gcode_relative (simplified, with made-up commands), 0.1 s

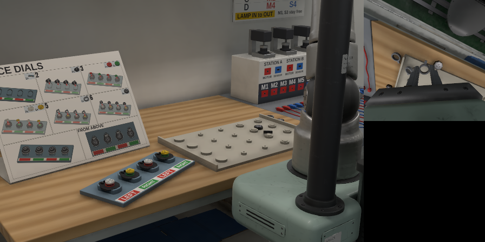R 294 -267 48, 25 -1 -97, -46 88 -13, 27. Base. Camera -608 863 507, 77 -56 -29, -59 -81 0

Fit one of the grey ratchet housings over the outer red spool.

G91 G1 X9.4 Y18.6 Z5.3 A-0.9 B0.3 C4.7 S18.5
